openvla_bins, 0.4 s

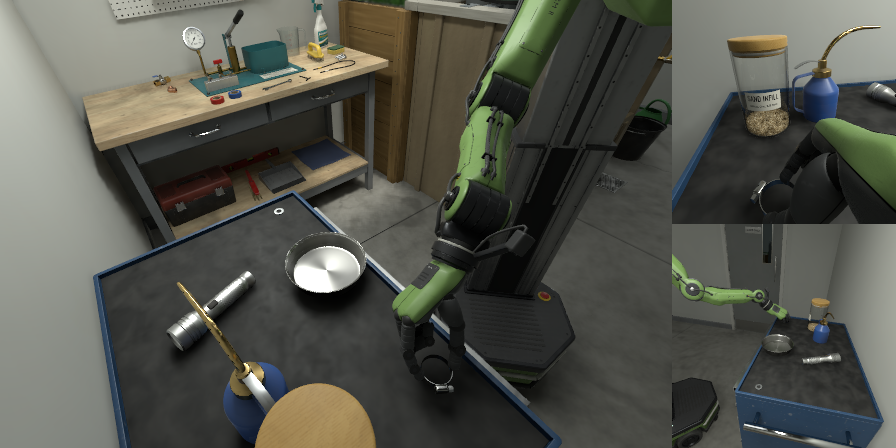R 135 193 448, 19 98 11, -97 20 -15, 23, tips 15 19 125, 15 71 126, 6 44 69, -10 41 61. Camera 491, -6 -75 -66

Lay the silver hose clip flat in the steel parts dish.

128 127 127 128 128 128 22 128 128 128 128 128 128 128 128 128 128 128 128
